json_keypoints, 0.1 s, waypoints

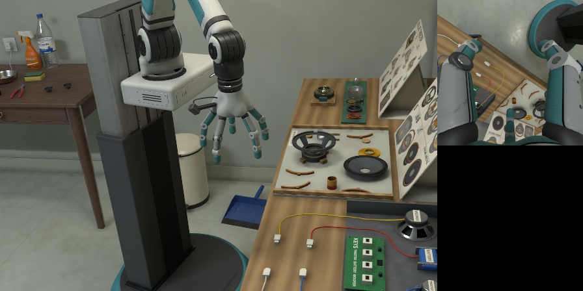R 463 -268 252, 0 0 -100, 5 100 0, 152, tips 0 -84 147, 79 -26 147, 49 68 147, -49 68 147, -79 -26 147. Base. Camera 1082 -1312 863, -48 75 -45, 86 50 -9
{"arm": {"points": [463.3, -268.0, 372.0, 458.8, -353.9, 252.1, 466.9, -182.3, 251.9], "thumb": [0.0, -83.9, 146.9], "index": [79.4, -26.1, 147.0], "middle": [49.4, 67.9, 147.0], "ring": [-49.4, 67.9, 147.0], "little": [-79.3, -26.1, 147.0]}, "base": [0.0, 0.0, 0.000]}

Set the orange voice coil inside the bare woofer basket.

{"arm": {"points": [522.7, -211.9, 359.0, 512.8, -285.6, 239.0, 532.8, -138.3, 239.1], "thumb": [0.0, -73.5, 146.9], "index": [66.2, -22.1, 147.0], "middle": [41.3, 57.1, 147.0], "ring": [-41.3, 57.1, 147.0], "little": [-66.7, -22.0, 147.1]}, "base": [0.3, 0.1, 0.000]}
